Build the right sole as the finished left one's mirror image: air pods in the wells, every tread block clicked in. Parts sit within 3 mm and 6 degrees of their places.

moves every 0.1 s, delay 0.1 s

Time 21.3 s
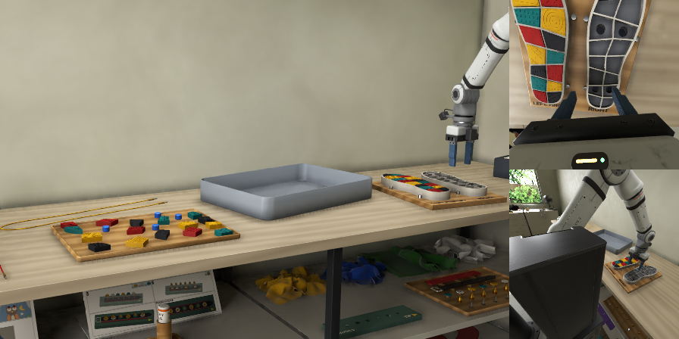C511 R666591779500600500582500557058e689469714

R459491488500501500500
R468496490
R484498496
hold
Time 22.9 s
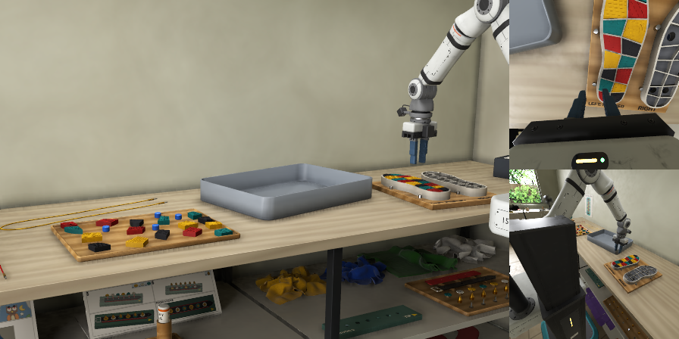C511 R628589759500600500582500557030e660469697

B549500502
B543500502
B535500502
B525500502
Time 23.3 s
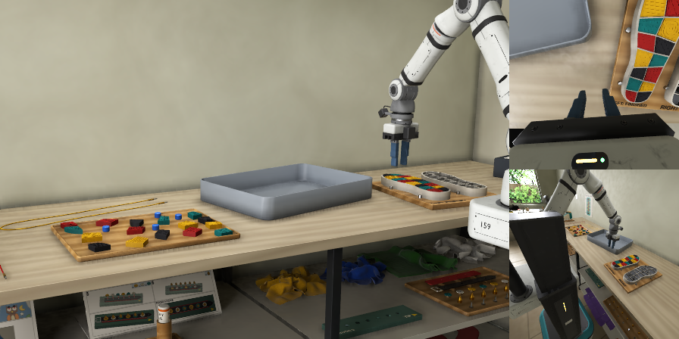C511 R611589749500600500582500557030e643469686

B514500502
B508500501
B510500500
B519500499
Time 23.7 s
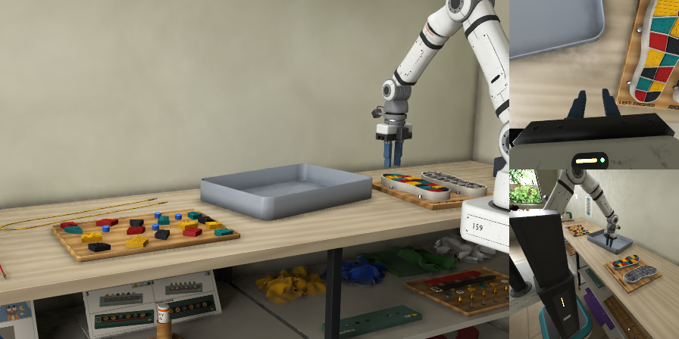C511 R607589746500600500582500557030e637469682

R498500499 B529500497
R498500499500501500500 B537500494
B544500491
B550499488
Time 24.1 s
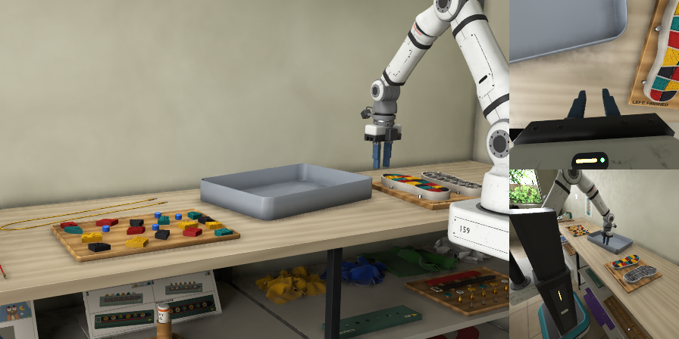C511 R593589738500600500583500556030e623469674

B554499486
B556499485
B555499486
B553499486
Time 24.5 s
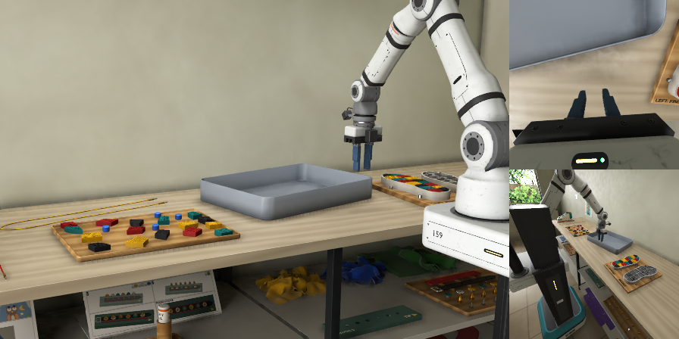C511 R577589728500600500584500554030e605469663

B548499488
B540499489
B531499491
B521499493
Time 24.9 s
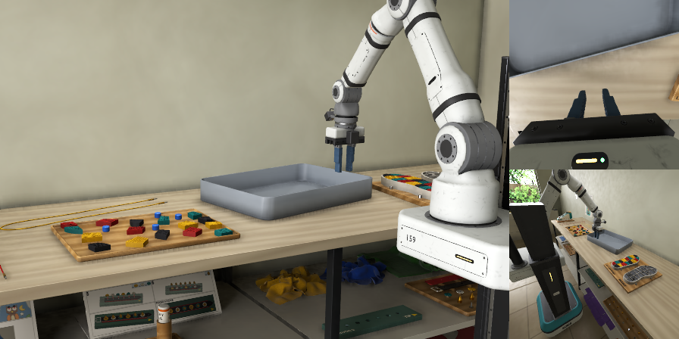C511 R564589721500600500585500552030e592469656

B511499495
hold
hold
hold
